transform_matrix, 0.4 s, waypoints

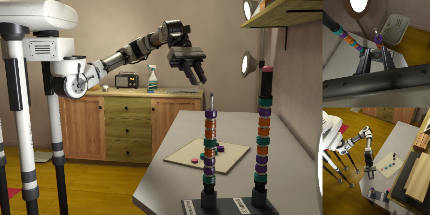R 700 -245 387, 32 -67 -68, -90 -44 1, 25. Base. Camera 583 -1172 499, 0 98 -21, 100 -1 -1
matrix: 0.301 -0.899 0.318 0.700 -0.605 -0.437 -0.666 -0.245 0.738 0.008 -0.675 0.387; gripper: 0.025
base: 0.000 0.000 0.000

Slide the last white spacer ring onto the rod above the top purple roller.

matrix: 0.286 -0.908 0.306 0.709 -0.605 -0.419 -0.677 -0.275 0.743 0.008 -0.669 0.389; gripper: 0.000
